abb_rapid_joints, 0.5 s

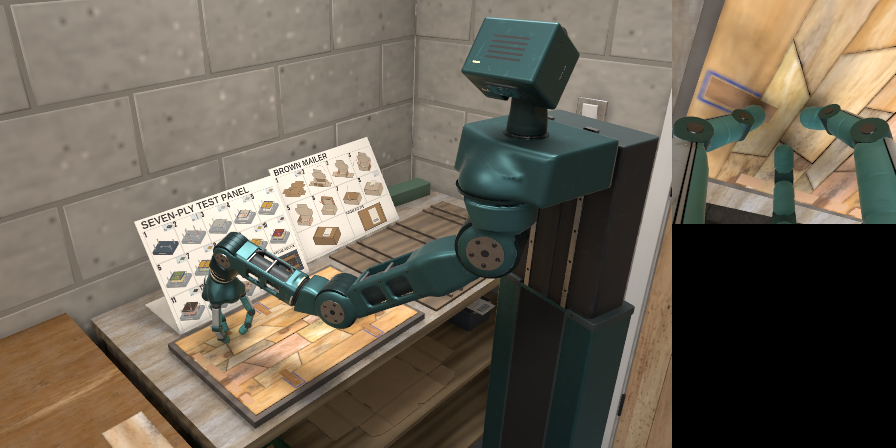R joints 55 49 61 -12 -78 -160, 405 -489 42, -2 8 -100, -25 97 8, 36, tips 0 -28 154, 22 13 152, -23 13 153. Torso joints 577. Base. Camera 712 632 867, -42 -79 -44, -87 49 -3
MoveAbsJ [54.6,49.5,61.4,-12.3,-77.6,-159.9], vmax, fine, tool0;
g_MoveTo 36.0;
Set_thumb [0.0,-27.7,153.6];
Set_index [21.7,12.5,152.4];
Set_middle [-22.6,13.1,152.5];
Set_torso [577.1];
Set_base [0.0,0.0,0.0];

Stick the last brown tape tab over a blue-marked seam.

MoveAbsJ [54.8,50.6,62.5,-11.6,-81.1,-160.6], vmax, fine, tool0;
g_MoveTo 32.7;
Set_thumb [0.0,-23.3,152.5];
Set_index [21.4,12.9,152.7];
Set_middle [-23.1,13.1,152.7];
